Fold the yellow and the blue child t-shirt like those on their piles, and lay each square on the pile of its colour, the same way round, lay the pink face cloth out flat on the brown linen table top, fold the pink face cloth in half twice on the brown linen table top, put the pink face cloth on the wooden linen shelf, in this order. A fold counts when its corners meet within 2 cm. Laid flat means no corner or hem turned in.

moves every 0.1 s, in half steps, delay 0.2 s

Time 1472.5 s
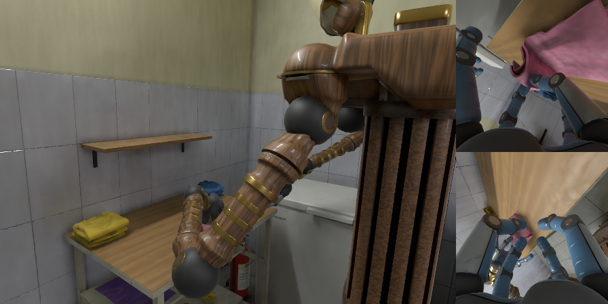C511 R545623579422562495541545420036t500472679i528500679m500528679r472500679e689530601 L493631545531557576466581453004t500507678i615500677m500484680r385500677e486599388

R471488480502476516500 L505494506513504490500
R470486478502476516500 L505494506513504490500
R471486480504476515500 L505494503513502490500
R471488480503476513500 L505494503513502490500
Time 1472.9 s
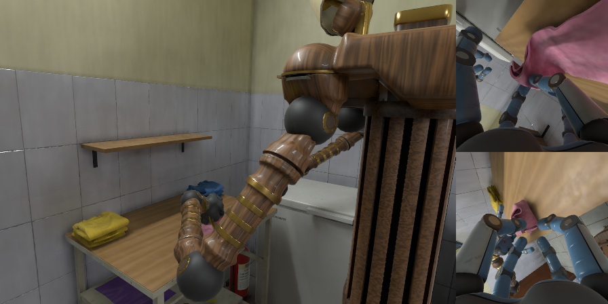C511 R538621574417553481549552430036t500472679i528500679m500528679r472500679e683530606 L494629547537548579471587461004t500507678i615500677m500483680r385500677e488601389

R474490480503478513500 L507496505513504490500
R475490481503480513500 L504496505511504491500
R476488483502482512500 L505496503508502491500
R478490485503482510500 L504496502508502491500e512508508
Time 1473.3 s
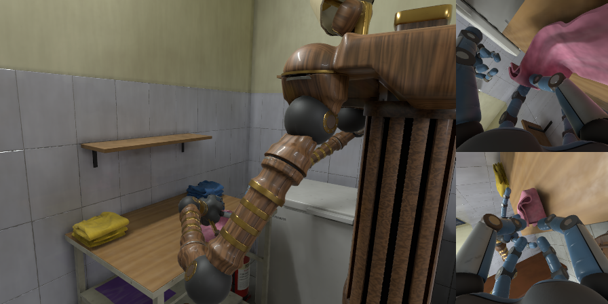C511 R532618570417545468555559440036t500472679i528500679m500528679r472500679e675530611 L495628549543538582477592470004t500506678i615500677m500483680r385500677e493605390

R479490483503484510500 L504496502509502493500
R483492485502486509500 L504498502508502494500
R486492488501488507500 L504498502506502495500
R492494493
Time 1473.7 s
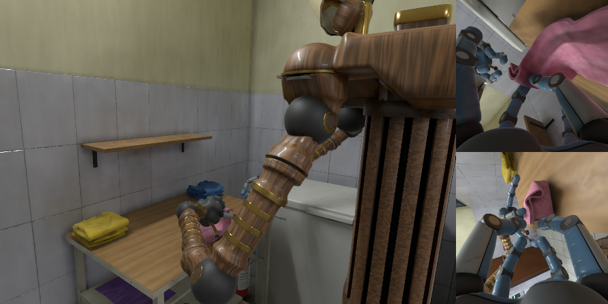C511 R527616566418539458557564449036t500472679i528500679m500528679r472500679e668530614 L496627550546530584482595476003t500506677i615500677m500483680r385500677e496607392

hold
hold
hold
R500500497t500497501i505500502m500503501r495500502
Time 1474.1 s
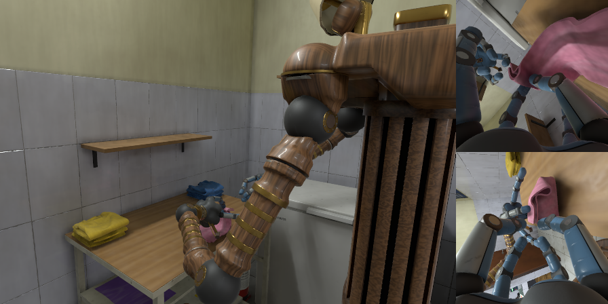C511 R525615565419538455558565451036t500472679i528500679m500528679r472500679e667531614 L497627550547528584484596478003t500506677i615500677m500483680r385500677e497607392

Rt500480506i525500507m500521506r475500507
Rt500458508i570500504m500544507r430500504
Rt500439503i593500490m500565502r408500490
Rt500445497i586500477m500561495r414500477
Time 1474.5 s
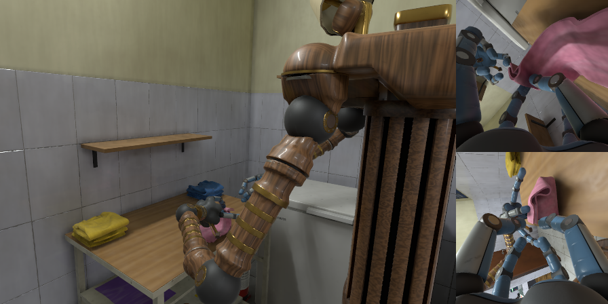C511 R525616565419537455558565451057t500461683i541500684m500538683r459500684e667531614 L497627550547528584484596478003t500506677i615500677m500483680r385500677e497607392

Rt500460493
Rt500479494i523500486m500522494r478500487
Rt500492497i514500489r486500490
Rt500497499r490500492
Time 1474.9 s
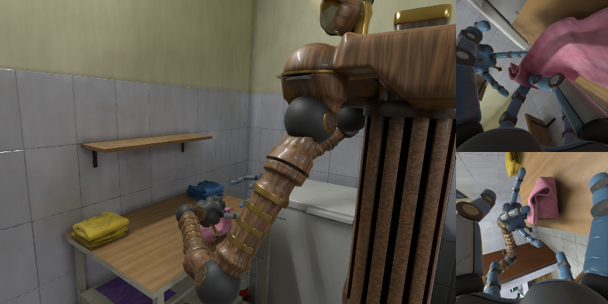C511 R525615565419538455558565451187t500397681i635500666m500603681r365500666e667531614 L497627550547528584484596478003t500506677i615500677m500483680r385500677e497607392

R500496497t500513499i507500494m500496499
R499494498496502498500t500516499m500489499
R500494500492504496500t500511499m500489500
R502494499491504495500t500505500m500489500
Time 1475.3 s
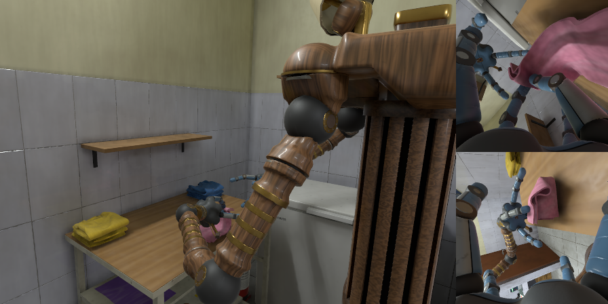C511 R525615565419537455558565451188t500399680i645500658m500606679r356500660e667530614 L497627550547528584484596478003t500506677i615500677m500483680r385500677e497607392

R502494499491504495500t500503500m500488500
R500494497489504493500t500504500m500488500
R500494497489506493500t500505500m500488500
R502492499488506494500t500507500m500488500e492486506
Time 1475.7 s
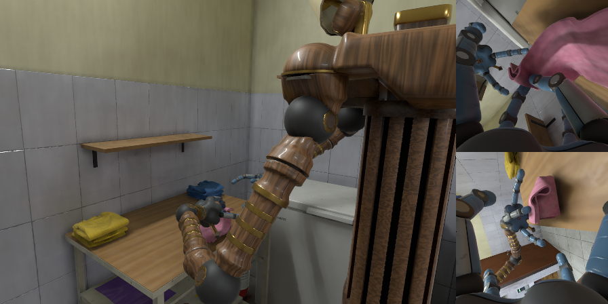C511 R525614566419537454559558444163t500409679i646500657m500591679r357500660e666528615 L497627550547528584484596478003t500506677i615500677m500483680r385500677e497607392

R502492499487506493500t500507500m500488500e489488506
R500494497487506493500t500507500m500488500e491492505
R500492497487506493500t500507500m500488500
R502492499487506493500t500508500m500488500
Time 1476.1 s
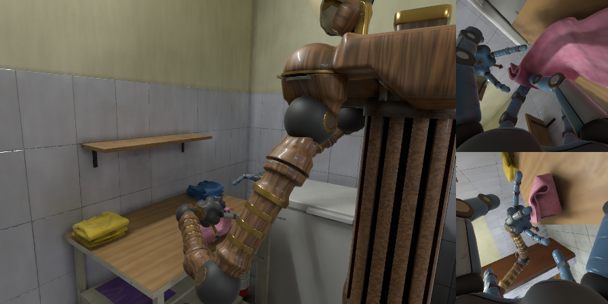C511 R525613566419538455559549436141t500416679i646500657m500577679r357500660e665526616 L497627550547528584484596478003t500506677i615500677m500483680r385500677e497608392

R502492499487506493500t500508500m500488500
R502494499485506491500t500508500m500488500
R500494497485506491500t500508500m500488500
R500494497485508491500t500511500m500488500
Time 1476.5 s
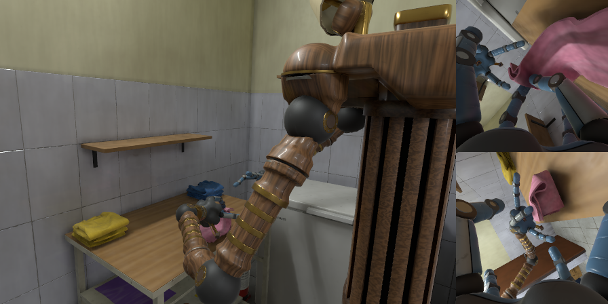C511 R526612566419537454558538428118t500426679i646500657m500563679r357500660e664523617 L497627550547528584484596478003t500506677i615500677m500483680r385500677e497608392

R502494499484508492500t500512500m500488500
R502494499483508491500t500512500m500488500
R502494499484508490500t500512500m500488500
R500494497484508490500t500513500m500488500
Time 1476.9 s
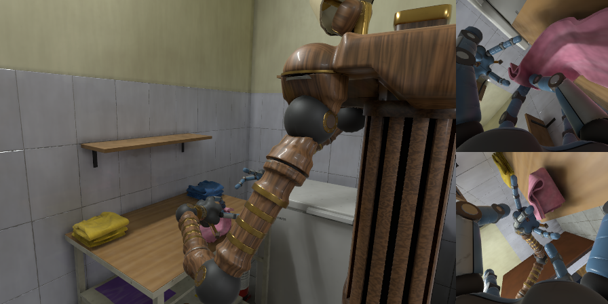C511 R526611566419537454556524421090t500439679i646500657m500549679r357500660e663521617 L497627550547528584484596478003t500506677i615500677m500483680r385500677e497608392

R500496497483508491500t500513500m500487500
R500496497483508491500t500513500m500487500
R502496499481508489500t500513500m500487500
R502496496481508489500t500513500m500492500
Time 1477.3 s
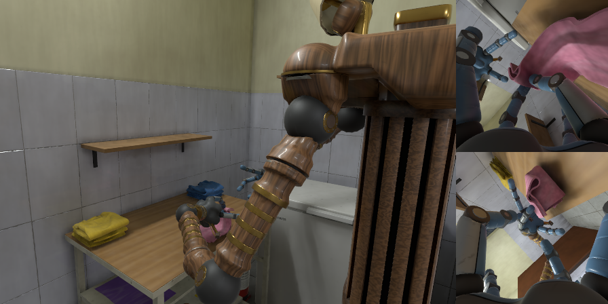C511 R526610566419537454552509415060t500455679i646500657m500535679r357500660e662519618 L497627550547528584484596478003t500506677i615500677m500483680r385500677e497608392

R502498496481508489500t500513499m500493499
R500498497481510489500t500513499
R499498498483510491500t500502499i499500501m500494498r498500498
R500498497483508491500t500501500i500499500m500499500
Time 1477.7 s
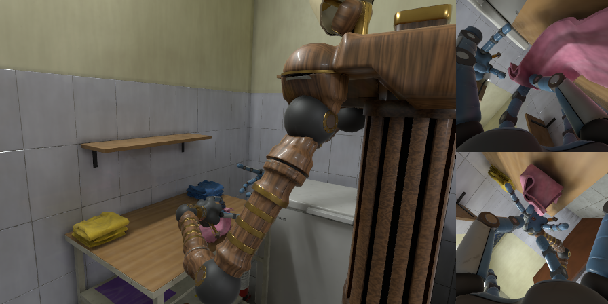C511 R526610566420538454546492412033t500471679i646500657m500524679r357500660e661517618 L497627550547528584484596478003t500506677i615500677m500483680r385500677e497608392

R500498497481508489500t500503500i501500500
R500500497481510489500t500504499i499500501m500498499
R499500496481510489500t500501500i500501500m500501500
R499500496481508489500t500499500m500499500
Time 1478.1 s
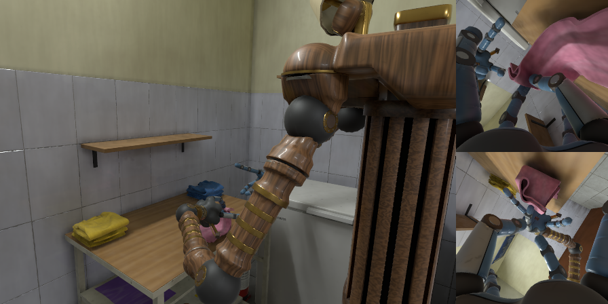C511 R526610566419537454539475411026t500476679i646500657m500521679r358500661e660516619 L497627550547528584484596478003t500506677i615500677m500483680r385500677e497607392

R500500497481508489500t500503499i498500502m500496498r498500498e476484509
R500500497480508488500t500502501i501500500m500501501r496500497
R499500496480510488500t500502500i499500501m500497499r497500497
R499500496481510489500t500499501i501500499m500503501r496500496
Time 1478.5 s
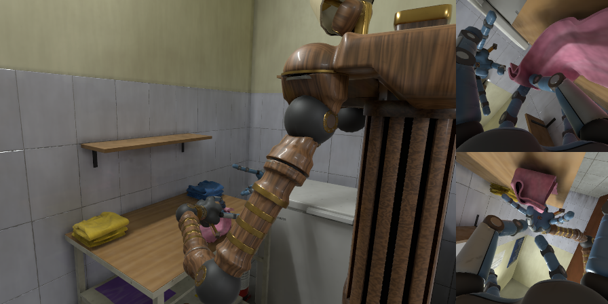C511 R526610566419537454530459414022t500477678i645500658m500519677r358500661e656513620 L497627550547528584484596478003t500506677i615500677m500483680r385500677e497607392

R499500496483508491500t500500501m500502501
R499500496481508489500i503500497
R499502496481508489500t500501500
R500502497481508489500
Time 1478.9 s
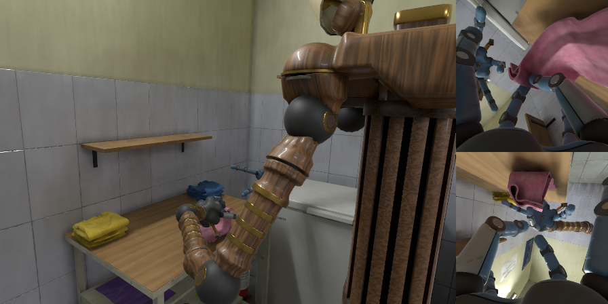C511 R525611566419537454520444419024t500478679i643500660m500521678r354500658e654512621 L497627550547528584484596478003t500506677i615500677m500483680r385500677e497607392

R499502496481510489500
R498500497483510491500i504500496
R499500496483508491500
R499502496483508491500
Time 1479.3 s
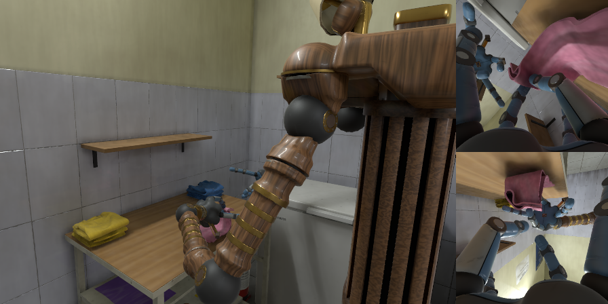C511 R525611565419538455509431428023t500479679i643500660m500522679r354500657e652512621 L496627550547528584484596478003t500506677i615500677m500483680r385500677e497607392

R498504497484508490500
R499502496484508490500
R498502494483506491500
R497504492483506491500
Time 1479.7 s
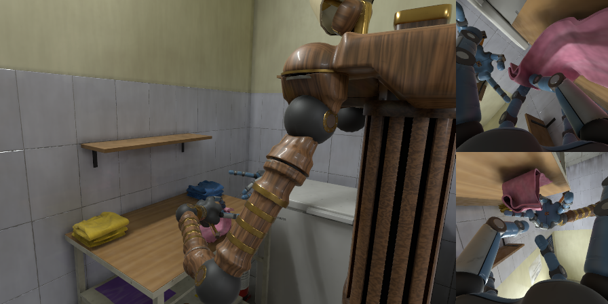C511 R524612565419538455499422437023t500479679i643500660m500522679r354500657e650511622 L497627550547528584484596478003t500506677i615500677m500483680r385500677e497607392

R494504492483506491500
R494506492484506492500
R494508489484506492500e487514503
R492508486484506492500e488522502
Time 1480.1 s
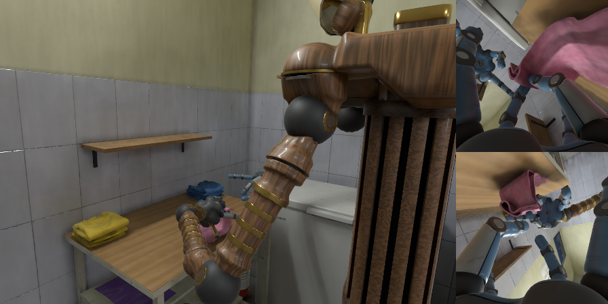C511 R523613564420537453490414449023t500479679i643500660m500522679r354500657e646511623 L497627550547528584484596478003t500506677i615500677m500483680r385500677e497607392

R490508487487504493500e484518502
R490510487487504493500
R490512487487506493500
R492510486487506493500
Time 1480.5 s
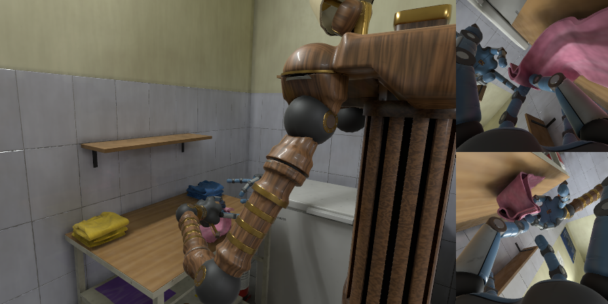C511 R521615562420536452483410460023t500479679i643500660m500522679r354500657e643515623 L497627550547528584484596478003t500506677i615500677m500483680r385500677e497607392

R492510486487504493500
R492510486488504494500
R490510487489504496500
R491508489491504495500
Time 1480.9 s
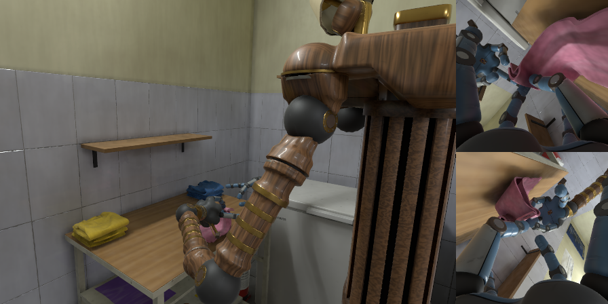C511 R519618560420535451477407471023t500479679i643500660m500522679r354500657e640518624 L497627550547528584484596478003t500506677i615500677m500483680r385500677e497607392

R491508489491504495500
R491506489491504495500
R494504489492502496500e494516499
R498502494e497510500
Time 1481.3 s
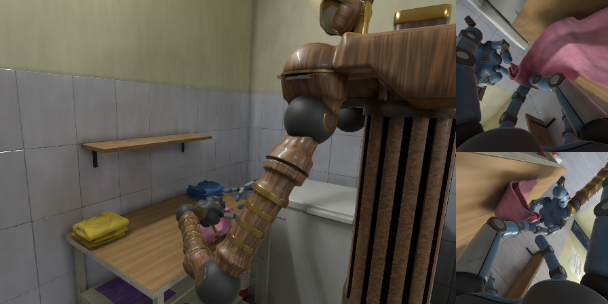C511 R517621558420534451472406479023t500479679i643500660m500522679r354500657e638521624 L497627550547528584484596478003t500506677i615500677m500483680r385500677e497607392

Re496502501
hold
hold
R498502494
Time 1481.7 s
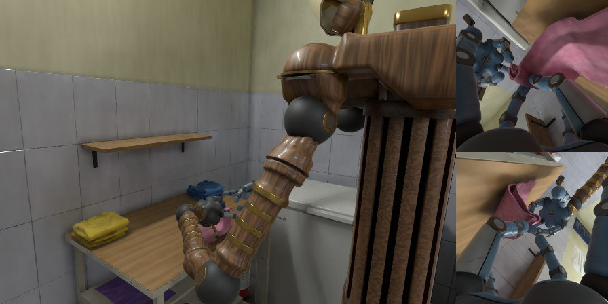C511 R517621557420534451471406482023t500479679i643500660m500522679r354500657e638523624 L497627550547528584484596478003t500506677i615500677m500483680r385500677e497608392

R495506494
R493510491
R491512489
R490510490
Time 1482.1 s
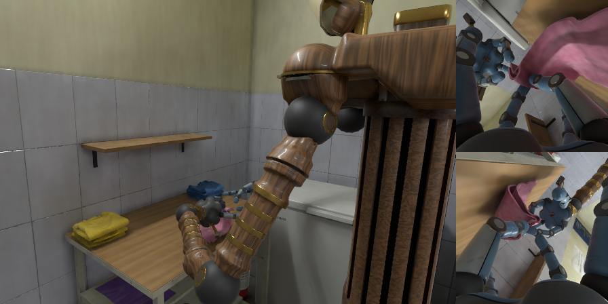C511 R516622557420534451471406482023t500479679i643500660m500522679r354500657e638525624 L497627550547528584484596478003t500506677i615500677m500483680r385500677e497608392

R490506490502502499500
R487504487
R486502486
R484502487
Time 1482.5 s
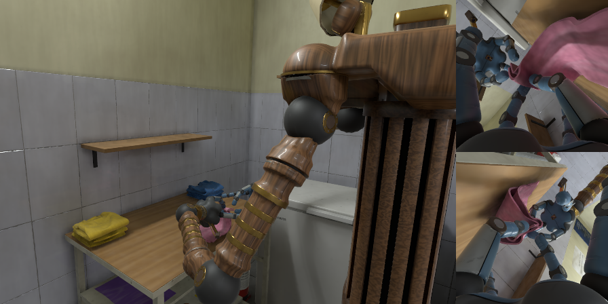C511 R513625555420534451471406482023t500479679i643500660m500522679r354500657e638530623 L497627550547528584484596478003t500506677i615500677m500483680r385500677e497608392

R484502487
R484500487
R484498490
R487500490
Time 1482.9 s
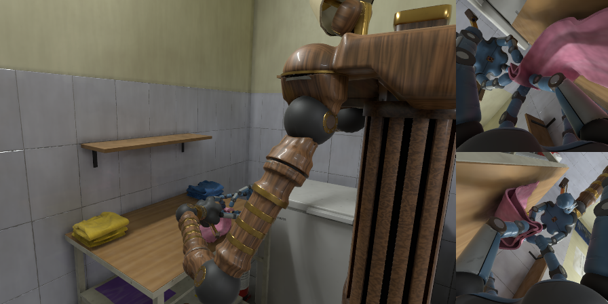C511 R510625552420534451471406482023t500479679i643500660m500522679r354500657e637534623 L497627550547528584484596478003t500506677i615500677m500483680r385500677e497608392

R490500490e483504501
R495498494e486500501
Re493500501
hold
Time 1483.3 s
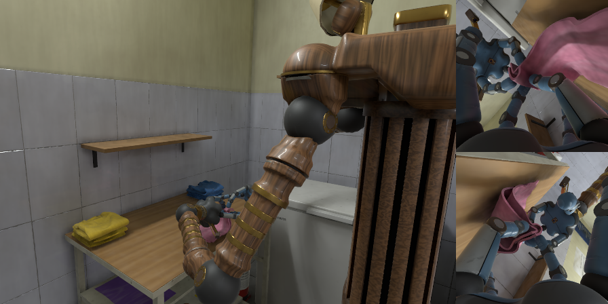C511 R507626551420534451471406482023t500479679i643500660m500522679r354500657e635535622 L497627550547528584484596478003t500506677i615500677m500483680r385500677e497607392

hold
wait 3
Rt500502500i503500498m500498500
Rt500505500m500495500
hold
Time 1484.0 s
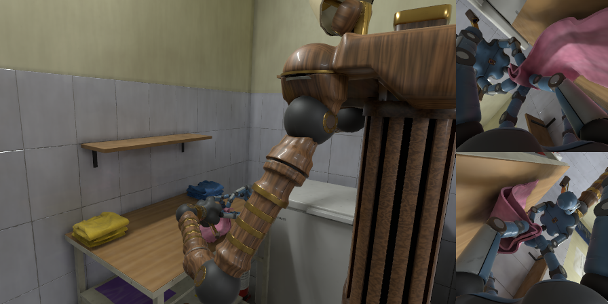C511 R507626551420535451471406482023t500479679i643500660m500522679r354500657e635536622 L497627550547528584484596478003t500506677i615500677m500483680r385500677e497608392

Rt500505500m500494500
Rt500505500m500494500
Rt500505500m500494500
Rt500505500m500494500
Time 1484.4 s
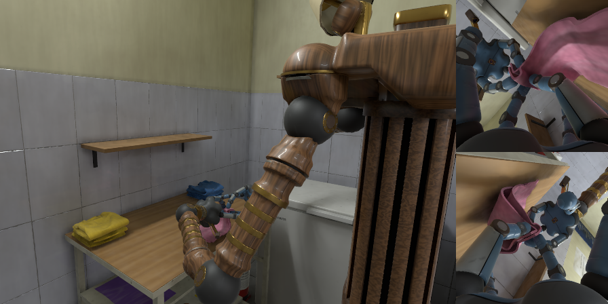C511 R507626551420535451471406482013t500484679i646500658m500516679r354500657e635536622 L497627550547528584484596478003t500506677i615500677m500483680r385500677e497608392

Rt500505500m500493499
Rt500506500m500492499
Rt500507499m500490500
Rt500505497m500491498
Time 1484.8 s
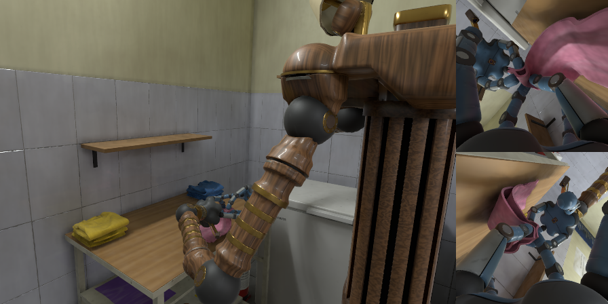C511 R507626551420535451471406482005t500488680i646500657m500513681r354500657e635536622 L497627550547528584484596478003t500506677i615500677m500483680r385500677e497608392

Rt500510495i497500502m500486493r503500503
Rt500513493i492500506m500479489r507500506
Rt500515493i492500506m500479489r508500506
Ri492500506r508500506
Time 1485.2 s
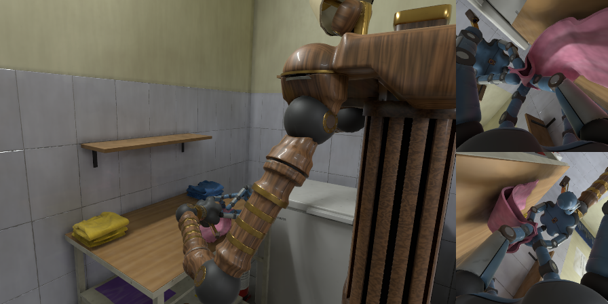C511 R507626551420534451471406482002t500490681i644500659m500511684r355500658e635536622 L497627550547528584484596478003t500506677i615500677m500483680r385500677e497608392

Ri492500506r508500506
R502498499i492500505r508500505
Ri492500505r508500505
Ri492500505r508500505
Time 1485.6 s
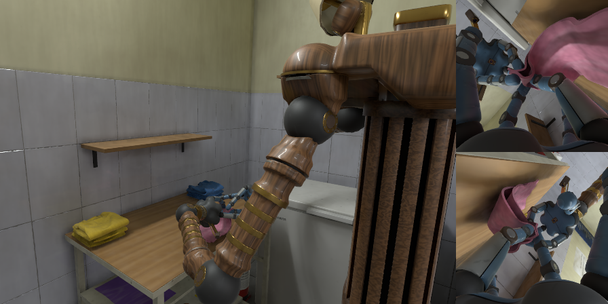C511 R507625551420534451471406482001t500491681i634500666m500512684r365500666e635536622 L497627550547528584484596478003t500506677i615500677m500483680r385500677e497608392

Ri493500504r508500505
Ri493500504r508500505
R502498499i493500504r509500504
Rr508500504
